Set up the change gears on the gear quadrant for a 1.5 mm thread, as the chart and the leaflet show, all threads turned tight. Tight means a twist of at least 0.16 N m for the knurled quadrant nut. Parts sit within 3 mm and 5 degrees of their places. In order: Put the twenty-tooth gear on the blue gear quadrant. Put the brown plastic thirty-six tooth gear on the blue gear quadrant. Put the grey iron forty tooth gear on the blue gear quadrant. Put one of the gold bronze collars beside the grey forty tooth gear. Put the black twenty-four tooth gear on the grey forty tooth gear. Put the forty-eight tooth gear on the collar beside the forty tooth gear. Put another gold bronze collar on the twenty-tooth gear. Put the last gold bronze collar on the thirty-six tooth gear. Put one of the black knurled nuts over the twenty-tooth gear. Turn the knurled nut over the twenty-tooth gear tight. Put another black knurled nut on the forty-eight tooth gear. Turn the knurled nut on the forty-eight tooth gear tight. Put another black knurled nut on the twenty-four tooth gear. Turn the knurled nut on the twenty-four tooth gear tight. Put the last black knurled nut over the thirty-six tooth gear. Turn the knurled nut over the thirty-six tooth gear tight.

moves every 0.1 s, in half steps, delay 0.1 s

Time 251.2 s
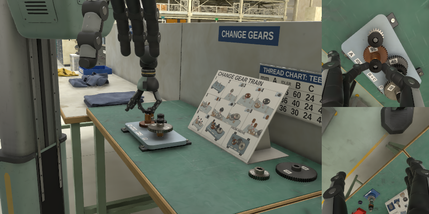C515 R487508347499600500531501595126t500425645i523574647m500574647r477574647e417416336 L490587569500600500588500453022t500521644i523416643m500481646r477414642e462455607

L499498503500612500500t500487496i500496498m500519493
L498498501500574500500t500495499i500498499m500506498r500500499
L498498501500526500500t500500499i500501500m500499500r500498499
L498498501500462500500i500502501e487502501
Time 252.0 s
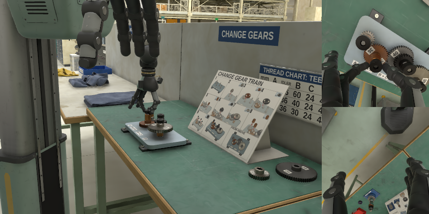C515 R487508347499600500531501595126t500425645i523574647m500574647r477574647e417416336 L490586569500600500588500453027t500524645i523416643m500479646r477413642e461455607

L498500501502382499500t500503500i500498499r500498498e483508500
L499498498500384500500t500501500i500494496r500494496
L499498498500384500500t500501500i500493495m500499500r500491493e500500500
L497500499500382500500i500488491r500489492
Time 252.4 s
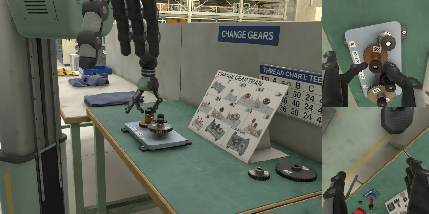C515 R487508347499600500531501595126t500425645i523574647m500574647r477574647e417416336 L490586569500600500592500539033t500526645i523411640m500476646r477409639e459456607

L497500499500390500500t500499500i500488490m500501500r500490492
L500498500500426500500t500496500m500504500
L498498501500466500500
L498500501500488500500t500496500m500504500
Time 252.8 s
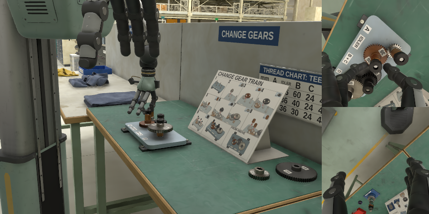C515 R487508347499600500531501595126t500425645i523574647m500574647r477574647e417416336 L490586569500600500549500587030t500525645i523401632m500477646r477399631e458456607

Lt500499500m500501500
Lt500491498i500498498m500513496r500500499
L498498501500508500500t500481492i500501501m500529486r500503502
L498498501500550500500t500472487i500504503m500540477r500505504e506500500
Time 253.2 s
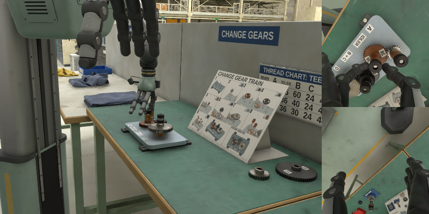C515 R487508347499600500531501595126t500425645i523574647m500574647r477574647e417416336 L490587569500600500547500588024t500522645i523401632m500480646r477400632e459456607

L498498501500594500500t500476488i500506505m500536480r500506504
L498498501499614498500t500476490i500507505m500535482r500504503e513494499
L498498501499618498500t500478491i500507505m500533484r500503502
L496498501500618500500t500479491m500532484e511492500
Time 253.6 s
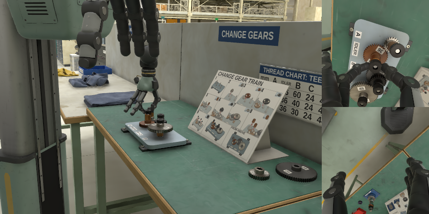C515 R487508347499600500531501595126t500425645i523574647m500574647r477574647e417416336 L490587569500600500596500527021t500520644i523408638m500481646r477411640e462455607

L496498501500616500500t500480492i500505503m500532485
L496498501500616500500m500530486r500499499e513492499
L496498501500618500500t500481492i500504502
L498498501499618498500i500504502m500529487e508494499
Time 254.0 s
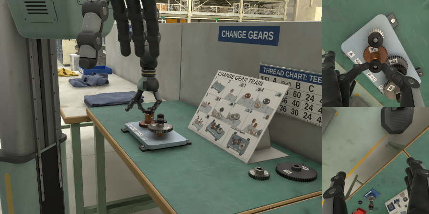C515 R487508347499600500531501595126t500425645i523574647m500574647r477574647e417416336 L490587569500600500582500443021t500521644i523414641m500481646r477415643e465453607

L498498501499610498500t500486495m500522491r500497498
L498498501500574500500t500495499i500499500m500508498r500498499
L498498501500526500500t500501500i500497499m500499500
L498498501500462500500e487506501
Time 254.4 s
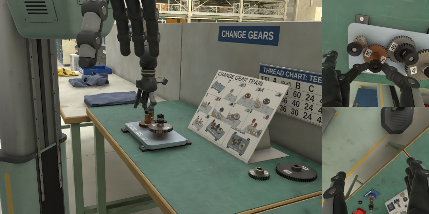C515 R487508347499600500531501595126t500425645i523574647m500574647r477574647e417416336 L490587569500600500541500409023t500522645i523415642m500481646r477416643e467452607

L496500501500410500500
L496500501500388500500t500500499i500499499m500500499
L498500501500382500500t500502500i500496497m500497500r500498499e486504502
L497498499500380500500t500503499
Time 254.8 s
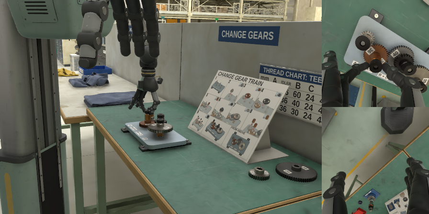C515 R487508347499600500531501595126t500425645i523574647m500574647r477574647e417416336 L490587569500600500588500453027t500524645i523413642m500479646r477414642e464454607

L497498499502382499500i500497498e483510500
L497500499502384499500t500501500i500494495m500498500r500493495
L499500498500384500500t500501500i500487490r500494496e487508501
L497498499500384500500t500501501r500489492
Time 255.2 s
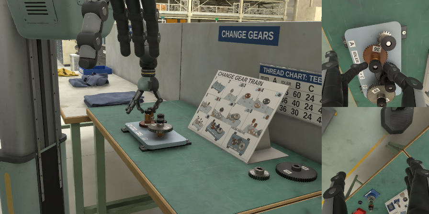C515 R487508347499600500531501595126t500425645i523574647m500574647r477574647e417416336 L490587569500600500587500549032t500526644i523411640m500476646r477411640e460455607

L500498500500390500500t500500501i500486489m500501501r500486489e489508500
L498500501500426500500t500497501m500504501r500489491
L498500501500466500500t500496500
Lt500495500m500505500
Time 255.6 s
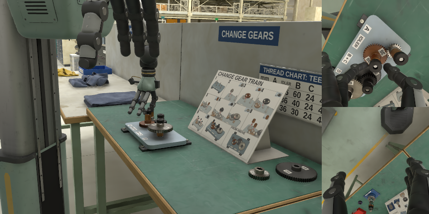C515 R487508347499600500531501595126t500425645i523574647m500574647r477574647e417416336 L490587569500600500549500587030t500525645i523399631m500477647r477399631e459456607

Lt500497499i500499499m500505498
Lt500489497i500502502m500517494r500502502
Lt500482493i500505504m500529487r500505504
L498498501500508500500t500480492i500507506m500531485r500508507
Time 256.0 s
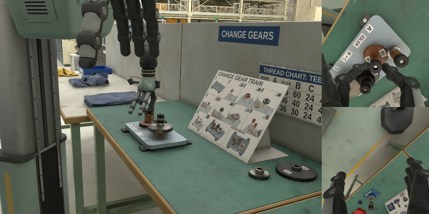C515 R487508347499600500531501595126t500425645i523574647m500574647r477574647e417416336 L490587569500600500547500588023t500522645i523399631m500481646r477400631e459457607

L498498501500548500500i500506505m500530486
L498498501500594500500t500482493i500506505m500527488r500506505
L498498501500612500500t500484494i500507505m500525489r500507505e517490500
L498498501499616498500
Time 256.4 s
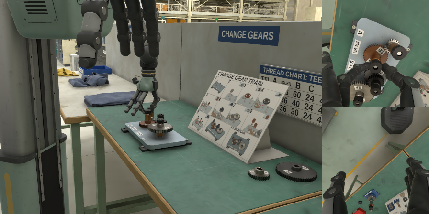C515 R487508347499600500531501595126t500425645i523574647m500574647r477574647e417416336 L490587569500600500588500548022t500521644i523407637m500481646r477407638e462455607

L498498501499618498500t500485495i500504503m500524490e506492500
L498498501500618500500i500504502m500523491
L498498501500616500500t500486495e511492500
L498498501500616500500i500502501m500522491
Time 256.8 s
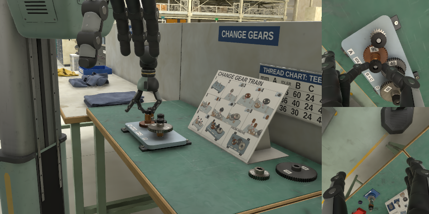C515 R487508347499600500531501595126t500425645i523574647m500574647r477574647e417416336 L490587569500600500593500463022t500521644i523413641m500481646r477414642e465453607

L498498501500618500500t500487495i500504502m500521491e506494500
L498498501500610500500t500490497m500516494r500498499
L498498501500572500500t500497499i500501501m500506498r500499500
Lt500501500i500498499m500499500
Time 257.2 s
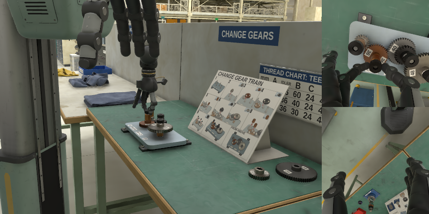C515 R487508347499600500531501595126t500425645i523574647m500574647r477574647e417416336 L490587569500600500543500410023t500522645i523416643m500481646r477413641e468452607

L496498501499464498500
L496498501499408498500t500501500e483504500
L496498500500386500500m500499500
L497500499500384500500t500502500i500498499m500497500r500498499e486508502
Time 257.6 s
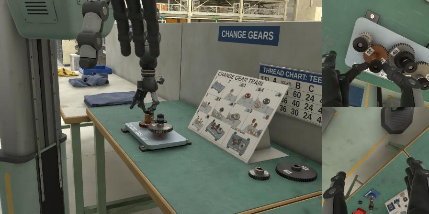C515 R487508347499600500531501595126t500425645i523574647m500574647r477574647e417416336 L490587569500600500582500443027t500524645i523414641m500479647r477414642e465453607

L497500499500382500500t500504500m500496500
L498500501500382500500i500499499
L498498501500382500500t500502500i500495496r500494496e489508500
L500498500500380500500i500491493m500499500r500493495
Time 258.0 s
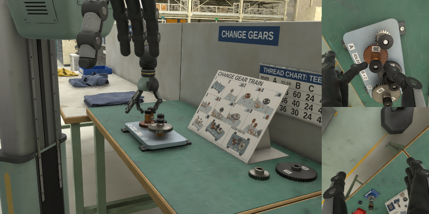C515 R487508347499600500531501595126t500425645i523574647m500574647r477574647e417416336 L490587569500600500596500528034t500527645i523412640m500476647r477412641e463454607

L499498498500382500500i500488491m500499500e483512500
L497500499500390500500t500498500i500489491m500502500r500488490
L497500499500426500500t500495500m500505500
L496498501500466500500
